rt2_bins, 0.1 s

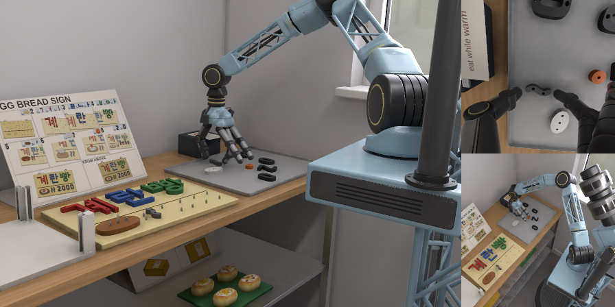R 755 -242 35, 0 -1 -100, -100 1 0, 61, tips 0 -43 176, 30 125 157, 0 41 178, -30 125 157. Camera -266 1140 490, 55 -80 -25, -82 -58 3

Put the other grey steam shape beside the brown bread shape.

0 129 128 126 128 128 128 152 128 128 128 128 128 128 128 128 128 128 128 128
